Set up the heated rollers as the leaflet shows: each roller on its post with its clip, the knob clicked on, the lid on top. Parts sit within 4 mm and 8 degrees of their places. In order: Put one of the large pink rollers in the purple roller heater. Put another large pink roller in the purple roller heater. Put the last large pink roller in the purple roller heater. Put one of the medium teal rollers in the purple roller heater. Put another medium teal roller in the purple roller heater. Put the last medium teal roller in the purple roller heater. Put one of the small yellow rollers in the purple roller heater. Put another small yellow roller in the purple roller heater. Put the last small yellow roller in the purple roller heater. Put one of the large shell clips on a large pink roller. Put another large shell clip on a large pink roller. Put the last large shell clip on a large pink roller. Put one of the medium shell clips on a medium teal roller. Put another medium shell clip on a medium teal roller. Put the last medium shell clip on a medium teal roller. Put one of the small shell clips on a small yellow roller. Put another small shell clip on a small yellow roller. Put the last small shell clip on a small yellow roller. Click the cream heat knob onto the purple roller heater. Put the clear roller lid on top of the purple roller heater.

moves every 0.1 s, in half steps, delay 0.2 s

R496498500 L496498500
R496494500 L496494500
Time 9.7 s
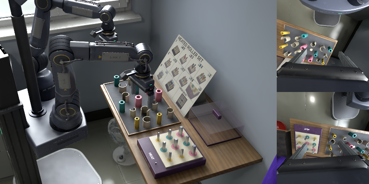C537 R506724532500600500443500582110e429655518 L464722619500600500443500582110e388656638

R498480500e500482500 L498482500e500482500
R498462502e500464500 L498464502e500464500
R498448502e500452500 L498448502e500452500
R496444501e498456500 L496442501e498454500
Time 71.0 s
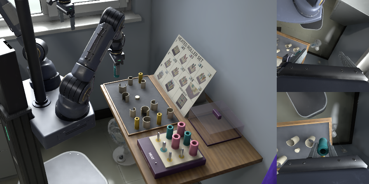C537 R472763645500600501465499594030e472654584 L405700663500600500438500578110e332642637

R543482398
R546488393e518474414
R546492395
R546492395
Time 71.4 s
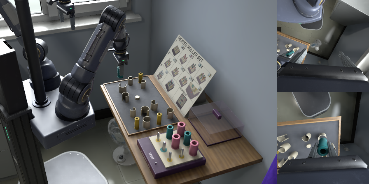C537 R479756629500600501465499594030e474647569 L405700663500600500438500578110e332641637

R544492394
R544492396
R544492396
R546492397
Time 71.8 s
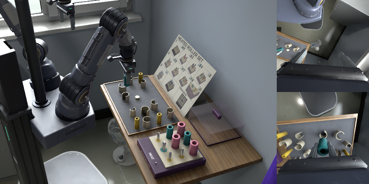C537 R489755608500600501465499594030e476642552 L406700663500600500438500578110e332642637

R544490396
R544490396
R544492394
R544492396
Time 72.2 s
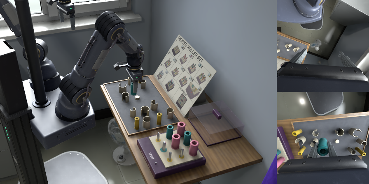C537 R498753587500600501465499594030e473639537 L406700663500600500438500578110e332642637

R544492394
R546490395
R546490395
R546490397
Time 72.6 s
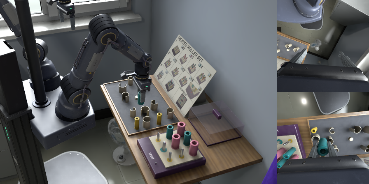C537 R507752566500600501465499594030e468638526 L406700663500600500438500578110e332642637

R544492394
R543492398
R544492396
R546492397
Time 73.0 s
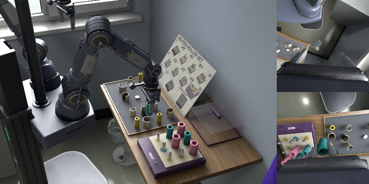C537 R517750544500600501465499594030e464638521 L406700663500600500438500578110e332642637

R546494397
R543500402
R533512419
R524524437
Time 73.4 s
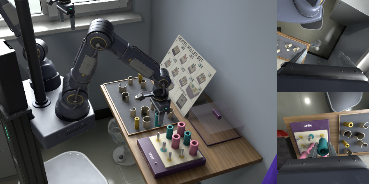C537 R526749523500600501465499594030e467639519 L406700663500600500438500578110e332642637

R514524466
R505518487
R500510498
hold
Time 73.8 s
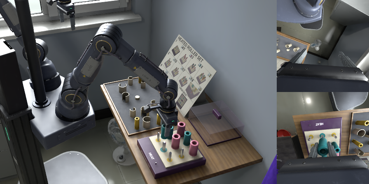C537 R532753510500600501465499594030e473643517 L406700663500600500438500578110e332642637

hold
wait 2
R498498502
R497498504
hold
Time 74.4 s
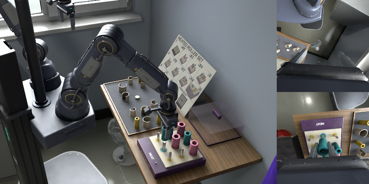C537 R532754510500600500465500594030e474643517 L406700663500600500438500578110e332642637

hold
hold
R498516500
R498534500
R498546500
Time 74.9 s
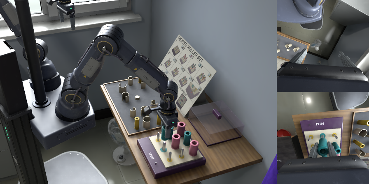C537 R532754510500600500465500594030e474643517 L406700663500600500438500578110e332642637

R500546500
R498554500
R498558500
R498546500
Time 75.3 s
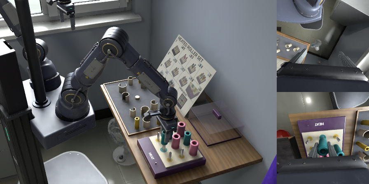C537 R532762510500600501465500594030e479646517 L406700663500600500438500578110e332642637

R498524502500500498514
R498510502
hold
R498500500
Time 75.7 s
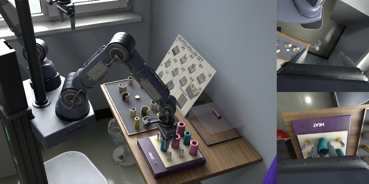C537 R532772510500600501465500594030e485651517 L406700663500600500438500578110e332642637

hold
hold
hold
hold
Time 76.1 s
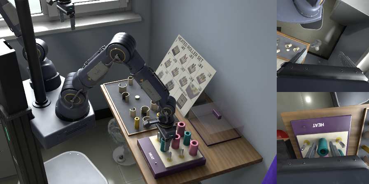C537 R532772510501600501465500594044e485651517 L406700663500600500438500578110e332642637

hold
R498474500
R498450500
R498430502
R498428510
R498440532
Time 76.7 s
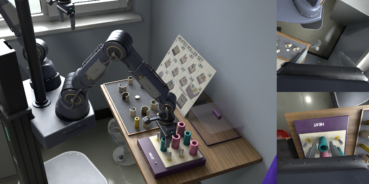C537 R532766510501600501465500594044e482649517 L406700663500600500438500578110e332642637

R496462556500500502497
R493482582
R494496601
R493506606
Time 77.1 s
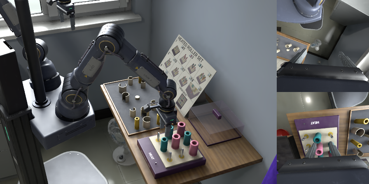C537 R532755518500600500465500594044e475643519 L406700663500600500438500578110e332642637

R494508609
R495508605
R495510603e523510529
R494520599
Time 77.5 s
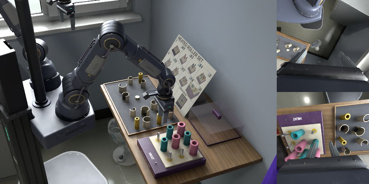C537 R531756540500600500465500594041e476643524 L406700663500600500438500578110e332642637

R493528590
R495538570
R497542548
R498536524
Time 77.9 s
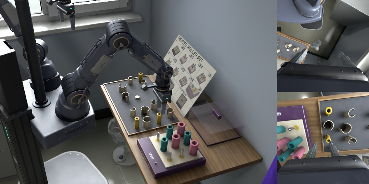C537 R530761560500600500465500594041e482645532 L406700663500600500438500578110e332642637

R496522509
R496510499500500500500
R498502498
hold
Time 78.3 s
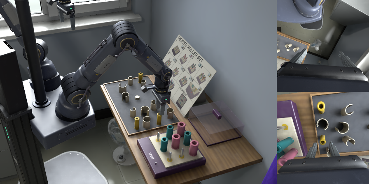C537 R530768565500600500465500594041e487649537 L406700663500600500438500578110e332642637

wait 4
R498498498
hold
hold
hold
R498522498
R498546498
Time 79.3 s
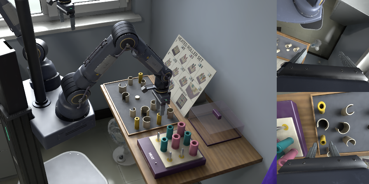C537 R530768564500600500465500594041e487649537 L406700663500600500438500578110e332642637

R498560498
R498556500
R498540500
R498522500500500500475
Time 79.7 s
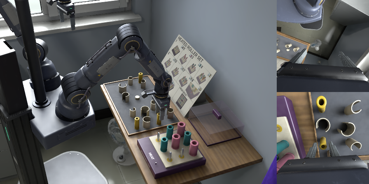C537 R530777564500600500465500594041e492653539 L406700663500600500438500578110e332642637

hold
R498502498
hold
R498500500
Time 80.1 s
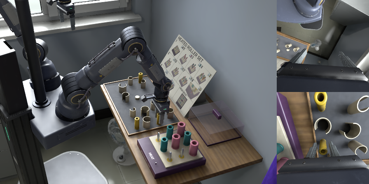C537 R530782564499600500465500594041e495657541 L406700663500600500438500578110e332642637

hold
hold
hold
hold
R500472500500500498490
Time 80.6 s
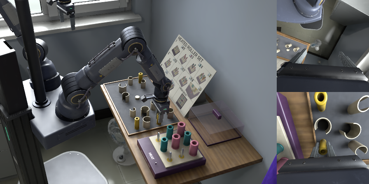C537 R530782564500600500465500594023e495657542 L406700663500600500438500578110e332642637

R500442500
R498412498
R497400495
R503400482
